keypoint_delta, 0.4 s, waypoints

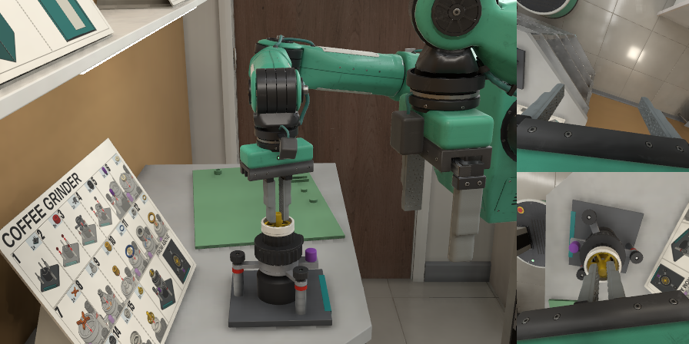R 22 410 931, 0 100 0, -94 0 -34, 12. L 170 257 556, 0 100 0, 13 0 -99, 110. Camera 1457, -1 34 94, 100 3 0

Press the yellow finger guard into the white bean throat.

R501498500488500496511500505 L501499500499500501499501501
